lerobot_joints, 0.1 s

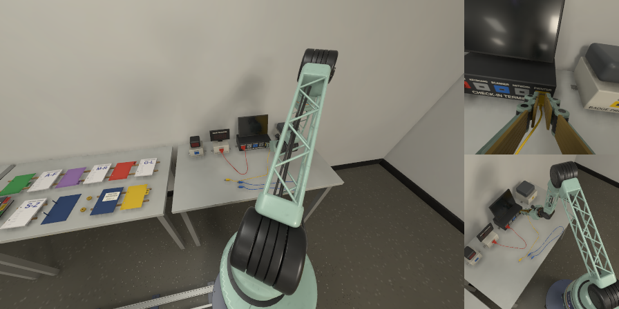R joints 78 65 111 -36 -48 4, 364 -858 66, 57 -54 -62, -69 -72 0, 14. Torso joints 276. Base. Camera 28 143 911, 42 -59 -69, -81 -59 0
{"j1.pos": 78.0, "j2.pos": 64.8, "j3.pos": 110.6, "j4.pos": -36.5, "j5.pos": -47.9, "j6.pos": 3.6, "grip.pos": 8, "t1.pos": 276.4, "forward.pos": 0.0, "left.pos": 0.0, "turn_left.pos": 0.0}

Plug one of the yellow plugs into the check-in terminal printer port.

{"j1.pos": 77.8, "j2.pos": 65.0, "j3.pos": 109.9, "j4.pos": -36.4, "j5.pos": -47.7, "j6.pos": 3.9, "grip.pos": 4, "t1.pos": 276.4, "forward.pos": 0.0, "left.pos": 0.2, "turn_left.pos": 0.0}
